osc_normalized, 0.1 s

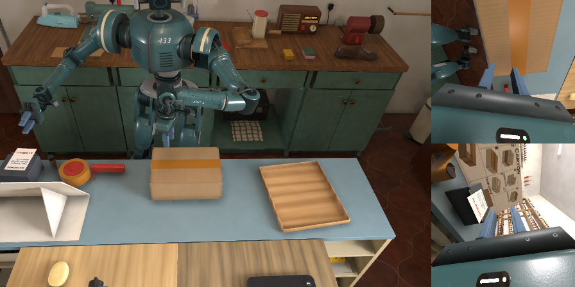R 521 -381 152, 96 30 -1, 1 2 100, 30. L 433 191 188, 1 0 -100, 100 2 1, 35. Base. Camera 1268 566 1056, -70 -16 -69, -28 96 6

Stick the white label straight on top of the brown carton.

[0.000, 0.000, -0.035, 0.000, 0.000, 0.000, 0.46, 0.000, 0.000, 0.000, 0.000, 0.000, 0.000, 0.36, 0.000, 0.000, 0.000]
